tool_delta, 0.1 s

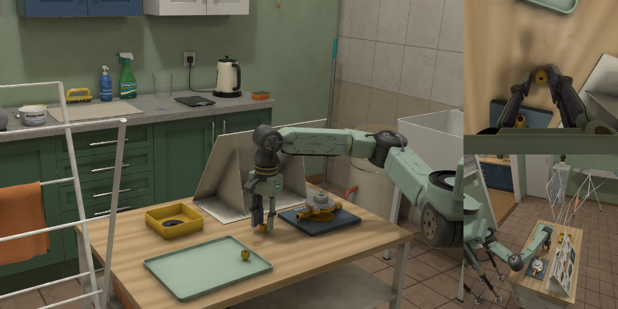R 108 645 1346, 0 100 0, -75 0 66, 34. Base. Camera 681, 1 31 95, 100 -3 0

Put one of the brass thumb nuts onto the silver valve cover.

R500500500499501500484 B500500500
